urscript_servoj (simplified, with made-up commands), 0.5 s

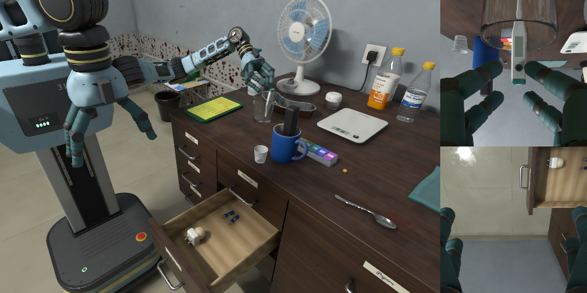R joints 131 -13 -122 37 -35 102 133, 504 36 977, 0 0 -100, 0 100 0, 112, tips 19 -66 131, 19 66 131, -19 66 131, -19 -66 131. L joints 123 124 -88 95 -70 77 50, 348 616 902, 81 -17 -56, 20 98 0, 21, tips 18 18 131, 19 -19 131, -19 -18 131, -19 19 131. Torso joints 465. Camera 921 -56 1222, -64 53 -56, 63 77 0
right: servoj([2.2881, -0.2194, -2.1366, 0.6386, -0.6075, 1.7749, 2.3184])
right: rq_move(0)
right: set_thumb([0.019, -0.066, 0.131])
right: set_index([0.019, 0.066, 0.131])
right: set_middle([-0.019, 0.066, 0.131])
right: set_ring([-0.019, -0.066, 0.131])
left: servoj([2.1447, 2.1648, -1.5438, 1.6590, -1.2233, 1.3456, 0.8812])
left: rq_move(208)
left: set_thumb([0.018, 0.018, 0.131])
left: set_index([0.019, -0.019, 0.131])
left: set_middle([-0.019, -0.018, 0.131])
left: set_ring([-0.019, 0.019, 0.131])
set_torso([0.465])

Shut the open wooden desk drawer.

right: servoj([2.2879, -0.2185, -2.1367, 0.6422, -0.6078, 1.7721, 2.3195])
left: servoj([2.0384, 2.0935, -1.4333, 2.0136, -1.2990, 1.5289, 1.1193])
left: rq_move(248)
left: set_thumb([0.018, 0.009, 0.131])
left: set_index([0.019, -0.009, 0.131])
left: set_middle([-0.019, -0.009, 0.131])
left: set_ring([-0.019, 0.010, 0.131])
